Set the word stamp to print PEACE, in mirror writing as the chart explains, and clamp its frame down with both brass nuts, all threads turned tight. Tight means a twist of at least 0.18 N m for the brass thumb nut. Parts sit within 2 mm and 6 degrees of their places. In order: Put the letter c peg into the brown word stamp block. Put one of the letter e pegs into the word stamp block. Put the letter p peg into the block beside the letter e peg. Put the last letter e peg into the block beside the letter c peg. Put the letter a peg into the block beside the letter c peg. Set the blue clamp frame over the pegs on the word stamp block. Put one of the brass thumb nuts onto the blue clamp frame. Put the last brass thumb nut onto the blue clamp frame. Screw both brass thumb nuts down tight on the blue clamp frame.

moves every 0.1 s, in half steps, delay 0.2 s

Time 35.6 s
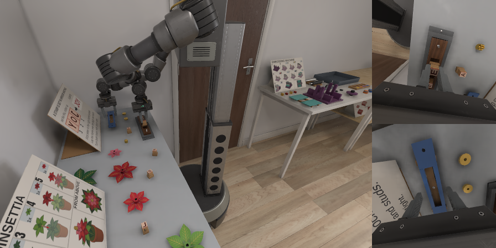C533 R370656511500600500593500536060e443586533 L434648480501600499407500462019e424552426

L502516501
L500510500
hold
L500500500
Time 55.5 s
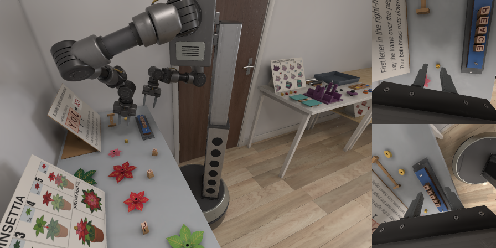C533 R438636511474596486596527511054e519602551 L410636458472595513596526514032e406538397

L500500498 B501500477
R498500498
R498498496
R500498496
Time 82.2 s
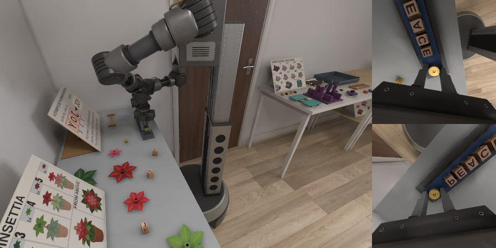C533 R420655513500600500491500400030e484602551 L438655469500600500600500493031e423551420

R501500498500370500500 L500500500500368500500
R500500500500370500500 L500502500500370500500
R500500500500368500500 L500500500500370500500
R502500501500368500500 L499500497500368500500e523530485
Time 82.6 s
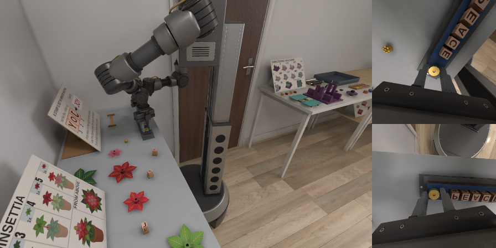C533 R420655513500600500571500429030e488602548 L438654468500600500570500572031e427559414

R502500501500370500500 L501500498500368500500e511516493
R500500500499370502500 L501500498500370500500e500502500
R500500500500370500500 L500500500500370500500e502502501
R500500500500368500500 L500500500500368500500e501500503
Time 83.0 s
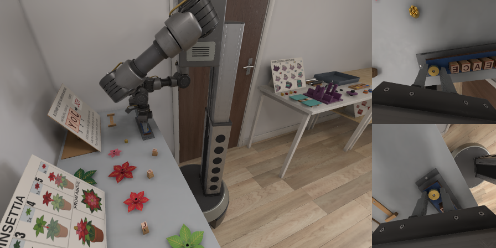C533 R421655513500600501599500512030e491602545 L438655468500600500487500599031e431564411

R500500500500370500500 L503500499498368499500e499498504
R502500501500370500500 L503500499498368499500e499498504
R502500501500370500500 L502500501500368500500e499500502
R500500500500374500500e498498482 L500500500500374500500e501502498
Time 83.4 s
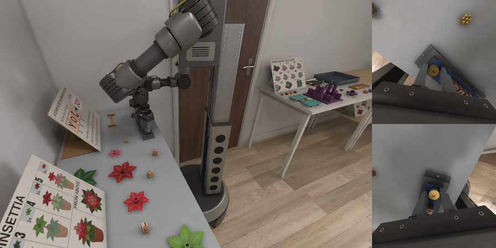C533 R420655513500600500553500585030e492602541 L438655468500600500415500552031e431564411

R500500500500400500500 L500500500500400500500e498498499
R500498500500430500484 L500500500500430500484
R500498500500464500500 L502500501500464500500
L503500499500486500500
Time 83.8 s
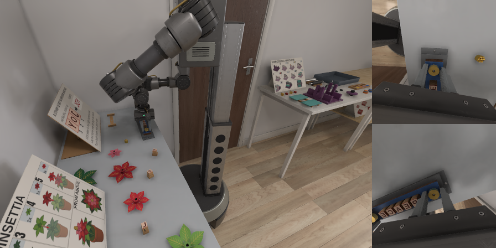C533 R421655513500600500473500596030e492602538 L438655468500600500404500473031e431564411

hold
L500500500500500500500
hold
hold
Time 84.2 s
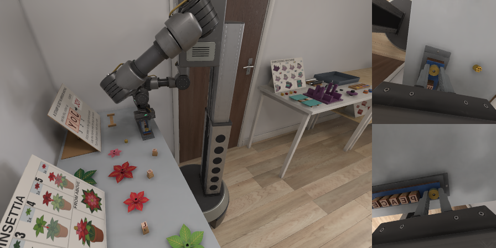C533 R421655513500600500458500591023e491602537 L439655468500600500410500457023e432565411

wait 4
R498498499500550500500 L500500500500550500500
R498498499500600500500 L500500500500600500500e478470513
R498498499500628500500 L500500500500628500500
R498498499500630500500 L498500499500630500500
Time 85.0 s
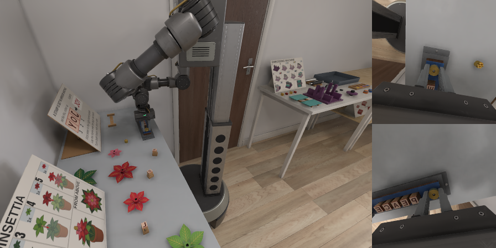C533 R421655513500600500477500597023e492602537 L439655468500600500403500476023e431564411

R498498499500632500500 L498500499500632500500e474462524
R498500499500634500500 L497500501500634500500
R497500501499632502500 L499500502500632500500
R497498501499632502500 L499500502500632500500
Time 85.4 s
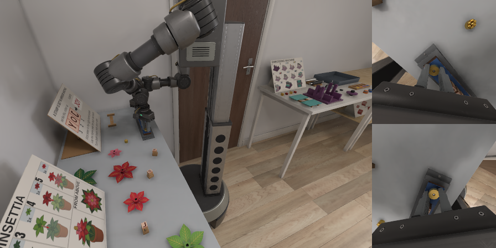C533 R421655513500600500561500579023e492602541 L438655468500600500421500561023e426557415

R497498501500632500500 L499500502500632500500e488476521
R497498501500632500500 L499500502500630500500e494488511
R499498502500630500500 L499500502500630500500e498494506
R499498502500632500500 L499500502500632500500e500498504
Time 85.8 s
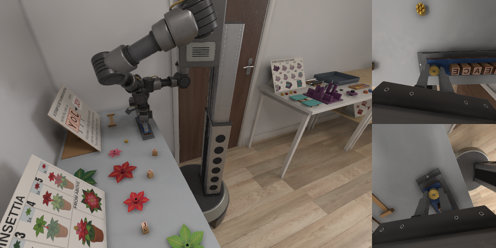C533 R420655513500600500600500501023e491603545 L438655468500600500498500600023e422551420

R499500502500630500500 L501500503500632500500e502502501
R499500502500630500500 L501500503500632500500e501504496
R499500502500632500500 L501500503500632500500e500500500
R499500502500626500500 L501500503500626500500e500500500
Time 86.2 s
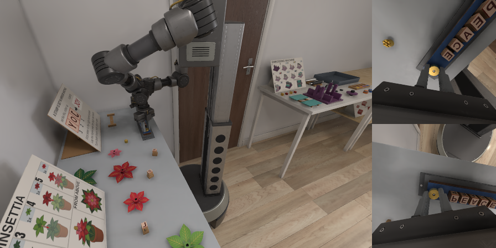C533 R420655513500600500563500423023e488602548 L438655468500600500577500564023e422550421

R499500502500602500500 L501500503500602500500
R499498502500570500510 L501500503500570500510e500500500
R500498500500538500508 L499500502500538500508
hold
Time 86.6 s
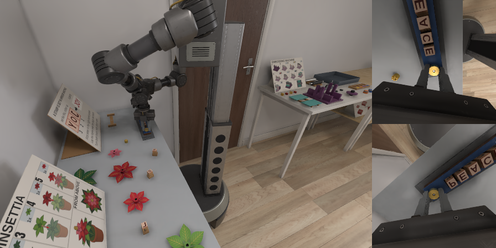C533 R420655513500600500491500400023e484602550 L439655468500600500600500492023e422550421

hold
R502500501500490500500 L501500498500492500500
R500500500500450500500 L501500498500450500500
R500500500500404500500 L500500500500404500500
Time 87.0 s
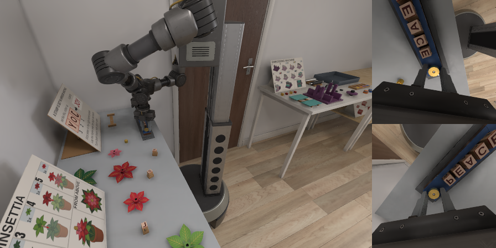C533 R420655513500600500480500402031e483602551 L438655469500600500598500481031e422550421

R501500498500376500500 L500500500500374500500
R501500498500368500500 L500500500500368500500
R501500498500368500500 L501500498500368500500
R500500500500368500500 L499500497500370500500
